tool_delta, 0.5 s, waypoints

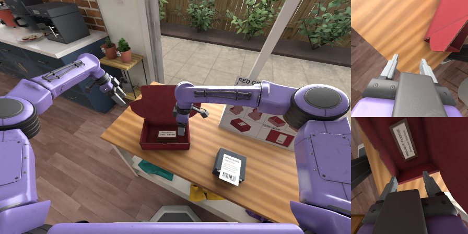R 34 512 369, -1 100 1, 20 -1 98, 70. L -287 474 523, 38 92 0, 21 -8 -97, 60. Base. Head 0 50. Camera 645, 0 77 64, 100 0 0

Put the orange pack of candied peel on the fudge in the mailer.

R272500497495503569500 L500500500500500500500 B500500500 E501500
